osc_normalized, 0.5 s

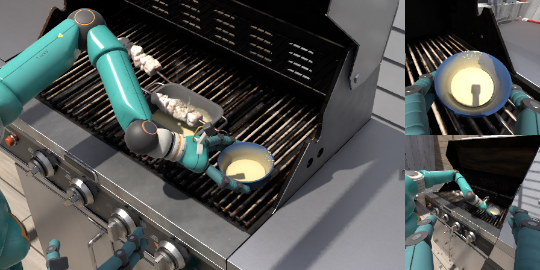R 344 -122 241, 21 97 -15, 96 -17 22, 126, tips 0 -75 146, 12 74 147, -12 74 147. L 607 227 31, 85 6 -53, 6 -100 -2, 105, tips 0 62 146, 12 -65 147, -12 -57 147. Camera 500 -792 1078, 2 73 -68, 100 -6 -4

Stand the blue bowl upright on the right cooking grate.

[0.000, 0.000, 0.000, 0.000, 0.000, 0.000, -1.00, 0.000, 0.000, 0.000, 0.000, 0.000, 0.000, 0.000, 0.000, 0.000, 0.000, 0.000, 0.000, 0.000, 0.000, 0.000, -0.99, 0.000, 0.134, -0.009, 0.000, -0.099, -0.009, 0.000, -0.143, -0.007]
